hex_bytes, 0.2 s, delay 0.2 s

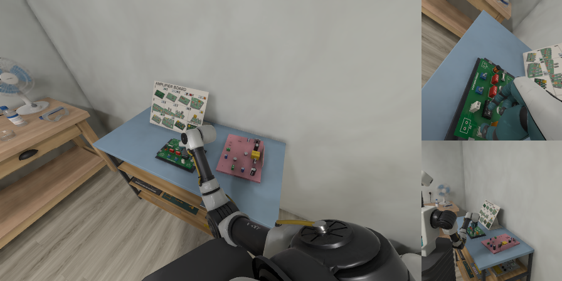R -113 562 481, -2 100 2, -82 -3 57, 14, tips 15 27 124, 15 67 126, 6 44 74, -10 40 66, -21 39 60. Base. Head -26 41. Camera 636, 1 68 73, 100 -1 0

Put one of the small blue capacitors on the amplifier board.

65870C8007FA802AB0DB8800800800800800800800800800800800800800800800800800800800800
